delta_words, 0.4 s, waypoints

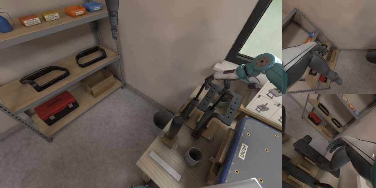R 381 464 443, 0 100 -2, -75 1 67, 52, tips 15 14 124, 24 81 126, 6 81 125. L -87 155 433, 0 100 0, 14 0 -99, 96, tips 15 12 123, 21 -106 124, 4 -106 125. Base. Camera 745, 0 75 67, 100 0 0

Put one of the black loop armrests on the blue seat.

R down 9 tipaway 0 open 1t500499500i500501500m500500500 L right 0 B500500500
